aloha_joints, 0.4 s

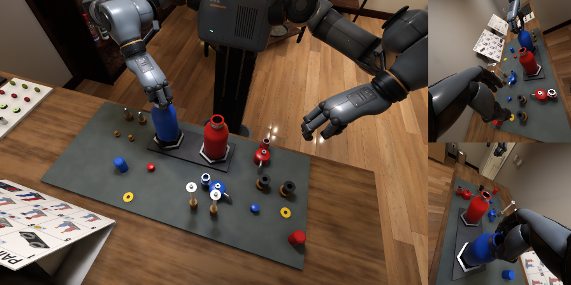R joints 43 67 -27 129 83 -73 10, 509 -120 238, 0 0 -100, 59 81 0, 31, tips 17 22 124, 26 69 124, 6 70 124, -14 43 56. L joints 34 71 0 105 103 -92 -24, 538 320 308, 1 -1 -100, -51 86 -1, 54, tips 17 -12 124, 27 -82 125, 6 -82 125, -13 -41 67. Torso joints 721. Base. Camera 910 147 704, -54 -13 -83, -28 96 4
[0.601, 1.247, 0.007, 1.828, 1.791, -1.607, -0.424, 0.56, 0.017, -0.012, 0.124, 0.027, -0.082, 0.125, 0.006, -0.082, 0.125, -0.013, -0.041, 0.067, 0.756, 1.171, -0.476, 2.251, 1.442, -1.272, 0.172, 0.33, 0.017, 0.022, 0.124, 0.026, 0.069, 0.124, 0.006, 0.070, 0.124, -0.014, 0.043, 0.056, 0.721, 0.000, 0.000, 0.000]

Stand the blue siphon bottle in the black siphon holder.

[0.598, 1.248, 0.010, 1.830, 1.791, -1.607, -0.423, 0.56, 0.017, -0.011, 0.124, 0.027, -0.082, 0.125, 0.006, -0.082, 0.125, -0.013, -0.041, 0.066, 0.725, 1.171, -0.493, 2.260, 1.406, -1.246, 0.175, 0.17, 0.020, 0.048, 0.116, 0.025, 0.055, 0.121, 0.006, 0.058, 0.120, -0.013, 0.043, 0.056, 0.721, 0.000, 0.000, 0.000]
